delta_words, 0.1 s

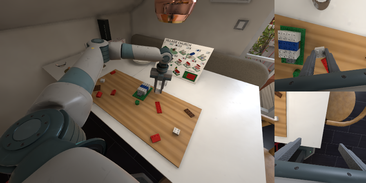R 470 245 10, 0 100 0, 78 0 -62, 128. L 146 502 538, 0 100 0, 96 0 -28, 31. Base. Head 38 43. Camera 575, 0 69 73, 100 0 0

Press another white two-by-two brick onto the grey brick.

R right 0 tipaway 0 L left 42 up 30 away 2 tipnear 1 cw 5 close 31 B500500500
